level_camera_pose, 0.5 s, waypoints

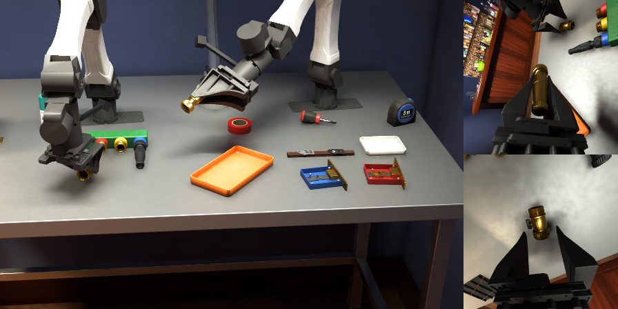R -315 841 1522, 3 100 9, 94 0 -33, 56. L -69 708 1617, -63 41 -66, -3 84 55, 24. Camera 873, 1 47 88, 100 -2 0
R421710630503600509594500467056 L483677654437541434497584555024

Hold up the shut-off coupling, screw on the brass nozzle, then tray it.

R421715629503600507594500467056 L483677654437541434497584555014
